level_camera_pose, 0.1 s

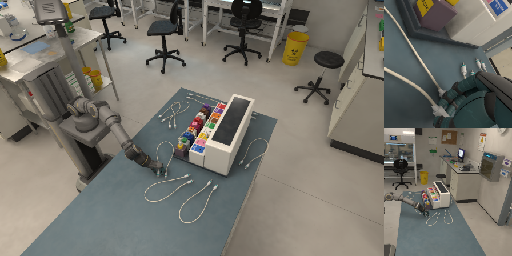R -196 1102 707, 1 100 -8, 100 -1 1, 9, tips 13 29 104, 20 51 105, 5 50 105. Base. Camera 1977, -1 72 69, 100 1 0
R451775427501600492600499501009t500500500i500500500m500500500 B500500500

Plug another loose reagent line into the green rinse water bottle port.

R451764427501600492600500501000t502514495i499493498m500493497
